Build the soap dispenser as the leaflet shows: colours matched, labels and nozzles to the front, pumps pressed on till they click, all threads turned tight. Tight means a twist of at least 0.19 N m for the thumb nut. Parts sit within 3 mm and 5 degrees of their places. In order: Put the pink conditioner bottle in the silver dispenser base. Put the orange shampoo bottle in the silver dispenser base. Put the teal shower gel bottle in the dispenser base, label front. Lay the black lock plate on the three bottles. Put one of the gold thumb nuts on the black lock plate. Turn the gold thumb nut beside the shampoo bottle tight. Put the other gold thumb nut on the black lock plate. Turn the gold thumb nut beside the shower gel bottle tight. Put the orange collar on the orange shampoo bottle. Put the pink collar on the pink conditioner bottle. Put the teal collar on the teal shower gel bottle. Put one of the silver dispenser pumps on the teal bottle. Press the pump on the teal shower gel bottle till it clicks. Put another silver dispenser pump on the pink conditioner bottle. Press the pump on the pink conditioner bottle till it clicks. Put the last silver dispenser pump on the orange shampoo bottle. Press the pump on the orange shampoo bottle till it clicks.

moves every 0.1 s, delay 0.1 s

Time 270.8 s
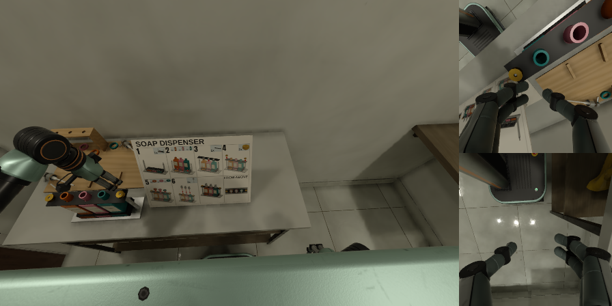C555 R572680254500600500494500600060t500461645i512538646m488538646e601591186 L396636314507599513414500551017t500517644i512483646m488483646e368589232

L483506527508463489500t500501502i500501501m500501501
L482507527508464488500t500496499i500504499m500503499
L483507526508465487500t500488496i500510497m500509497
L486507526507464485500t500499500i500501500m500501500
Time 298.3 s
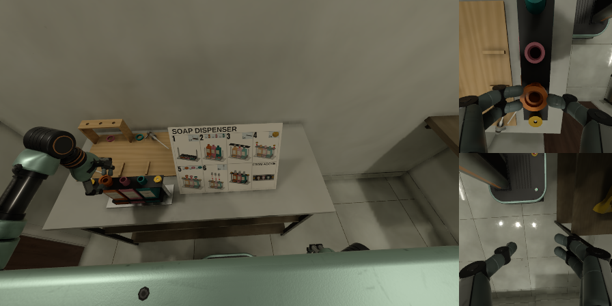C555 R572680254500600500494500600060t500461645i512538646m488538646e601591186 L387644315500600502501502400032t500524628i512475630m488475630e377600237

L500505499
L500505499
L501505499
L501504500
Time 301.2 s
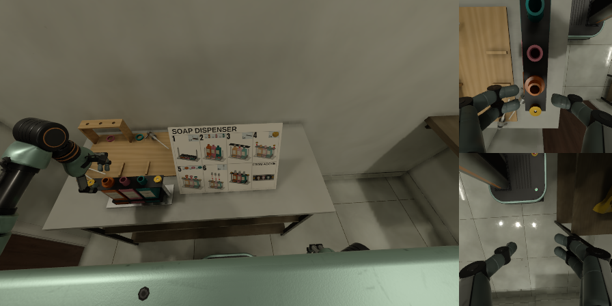C555 R572680254500600500494500600060t500461645i512538646m488538646e601591186 L387636315500600501501501400044t500531629i512469631m488470631e374596239

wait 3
Lt500502502i500498502m500498502
Lt500509509i500489510m500489510
Lt500527517i500473516m500473516
Lt500534515i500467514m500467514
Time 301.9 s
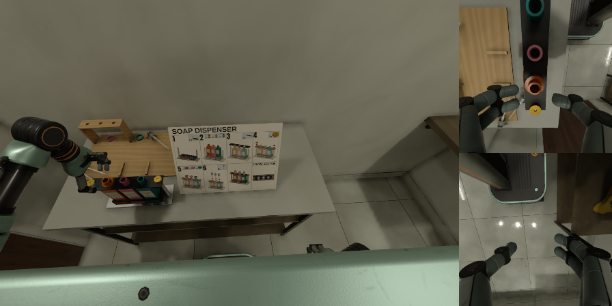C555 R572680254500600500494500600060t500461645i512538646m488538646e601591186 L387636315500600501501501400049t500534632i512467634m488467634e374596239

Lt500531507i500472507m500471507
Lt500519500
Lt500510498i500490499m500490499
Lt500505499
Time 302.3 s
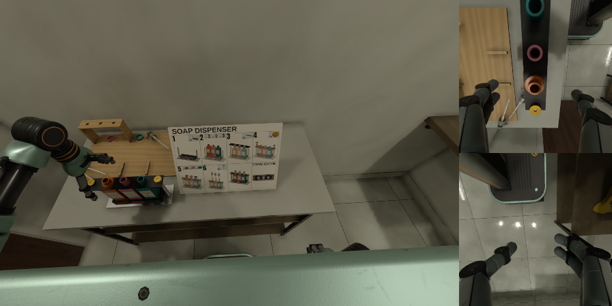C555 R572680254500600500494500600060t500461645i512538646m488538646e601591186 L387636315500600501501501400122t500570647i512432647m488431648e374596239

hold
L501499502501502501500t500489500i500509500m500508500
L503498507502506502500i500512500m500511500
L506498515504513505500t500489499i500511499m500510499
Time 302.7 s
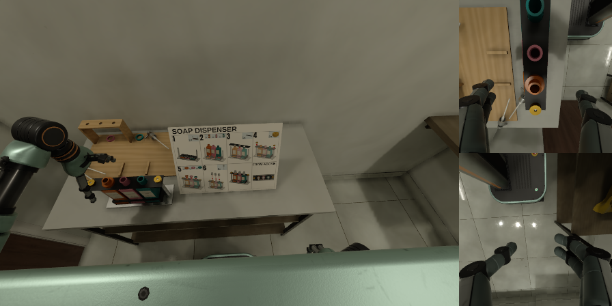C555 R572680254500600500494500600060t500461645i512538646m488538646e601591186 L387636316499600501500501400126t500573646i512428647m488428647e374596239

L510498525507520508500t500492499i500511499m500509499
L513498532510526511500t500494500i500512500m500510500
L515498536511530512500t500494500i500513500m500511500
L515498538512532513500t500494500i500513500m500512500
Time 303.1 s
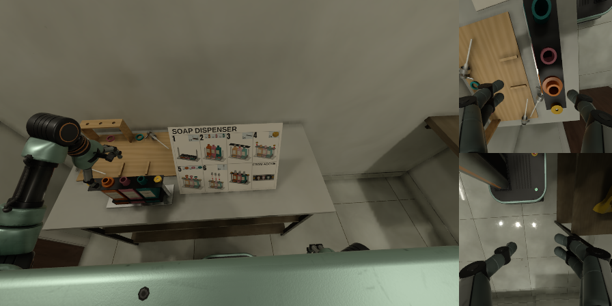C555 R572680254500600500494500600060t500461645i512538646m488538646e601591186 L390636325491599511474509404099t500559646i512444646m488442647e384606245

L514498537512531514500t500493500i500512500m500511500
L514498538511532516500t500493500i500512500m500511500
L515498538510531517500t500492500i500512500m500512500
L515498539509530519500t500492500i500512500m500512500
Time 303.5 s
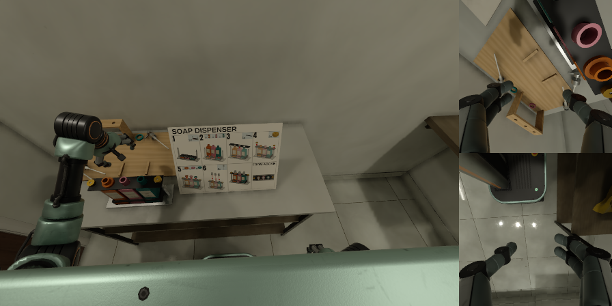C555 R572680254500600500494500600060t500461645i512538646m488538646e601591186 L396635341482593533433513427078t500552646i512459646m488455647e399616252

L515498539508528522500t500491500i500512500m500512500
L515498539508527524500t500491500i500512500m500512500
L515499538508526525500t500490500i500512500m500512500
L513499537507525524500t500488500i500512500m500513500
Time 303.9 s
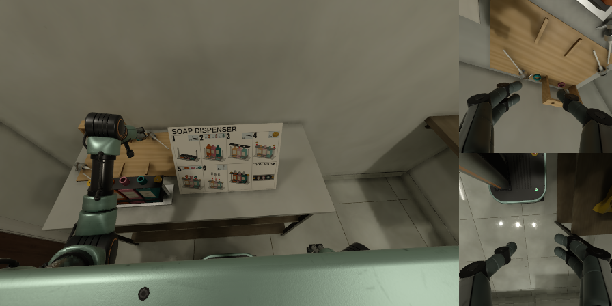C555 R572680254500600500494500600060t500461645i512538646m488538646e601591186 L401634358474582551408496460054t500542646i512472646m488469647e416621257

L513499535507525523500t500488500i500505500m500512500
L510499529506520519500t500487500i500505500m500506500
L507500520505515514500t500487500i500503500m500505500
L503499510503508508500t500493500i500501500m500502500
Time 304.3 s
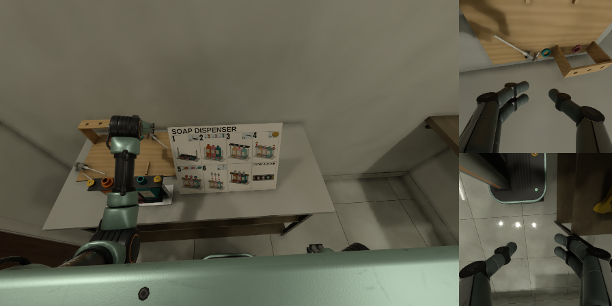C555 R572680254500600500494500600060t500461645i512538646m488538646e601591186 L406634373470568567406468490029t500528646i512482647m488482647e427623260

L501499503t500497499i500504499m500505499
Lt500496500i500501500m500501500
Lt500496499i500502500m500502499
Lt500494498i500503499m500504498
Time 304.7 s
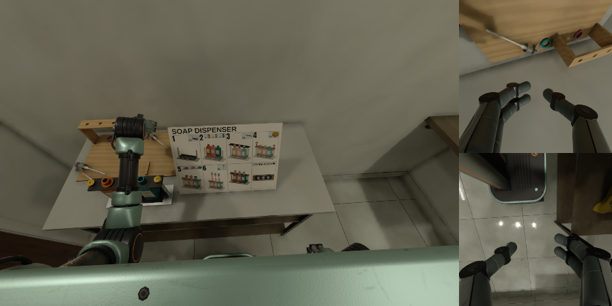C555 R572680254500600500494500600060t500461645i512538646m488538646e601591186 L407634376470564571408461496018t500520645i512485646m488486647e428623260

Lt500499500i500501500m500500499
Lt500497499i500502499m500502499
Lt500500501i500498501m500497501
L499500498t500499500i500501500m500500501
Lt500501501i500498501m500498501
hold
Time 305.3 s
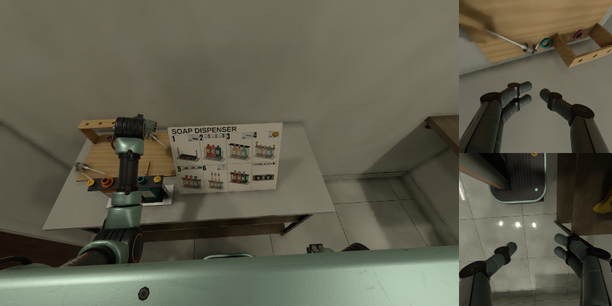C555 R572680254500600500494500600060t500461645i512538646m488538646e601591186 L407634376470564571408461496012t500516645i512486646m488486646e428623260

hold
B501503500
B502512500
B504525500
B506537500
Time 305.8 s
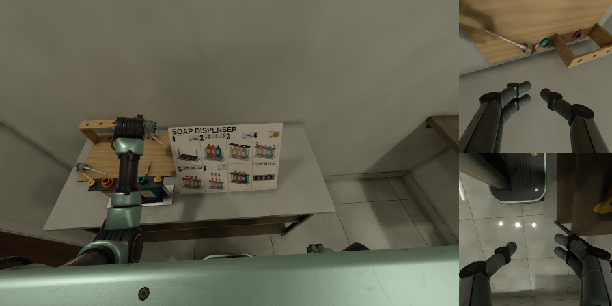C555 R571680254500600500494500600060t500461645i512538646m488538646e600591186 L407633376470564571408461496014t500516645i512485647m488486646e427623260

B509549500
L495501500 B511558500
B512565501
B512566501
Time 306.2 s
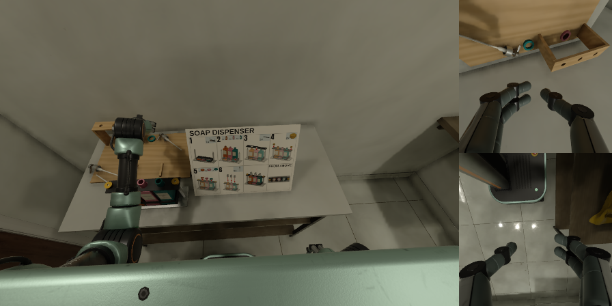C555 R571680254500600500494500600060t500461645i512538646m488538646e600591186 L406634376470564571408461496014t500516645i512485647m488485646e427623260

B512566500
B511563500
B509556500
B508549501
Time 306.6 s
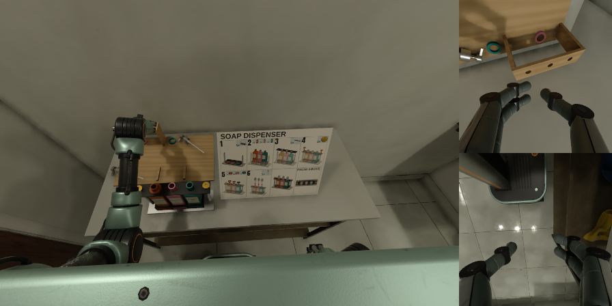C555 R572680253501600500494500600060t500461645i512538646m488538646e602591186 L408634376470564571408462496014t500516645i512485647m488485646e429623260

B507536500
B505525500
B502511500
hold
